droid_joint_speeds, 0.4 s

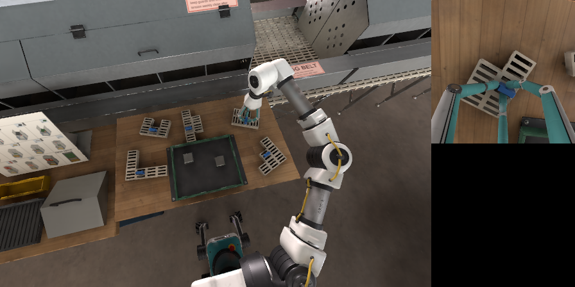R joints 134 38 -97 58 -81 102 43, 774 -270 32, 0 0 -100, -92 39 0, 14, tips 0 -15 200, 11 6 201, -11 6 201. Torso joints 73. Base. Camera 415 -19 720, 35 -8 -93, -22 -98 0

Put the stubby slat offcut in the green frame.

[0.04, -0.03, 0.01, -0.05, 0.01, 0.05, -0.02, 1.00, 0.000, 0.000, 0.000, 0.000, 0.000, 0.000, 0.000, 0.000, 0.000, 0.000, 0.000, 0.000, 0.000]
